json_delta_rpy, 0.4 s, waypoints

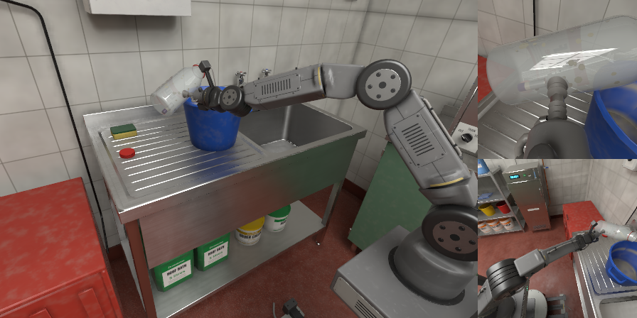R 756 310 266, 92 38 -12, 39 -85 34, 0. Base. Camera 11 622 534, 69 -50 -53, -55 -83 6

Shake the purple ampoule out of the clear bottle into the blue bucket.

{"arm": {"position": {"x": 3.6, "y": -18.3, "z": 7.3}, "rotation": {"roll": 8.6, "pitch": 4.4, "yaw": -1.1}}, "base": {"forward": -0.1, "left": 0.0, "turn_left": 0.0}}
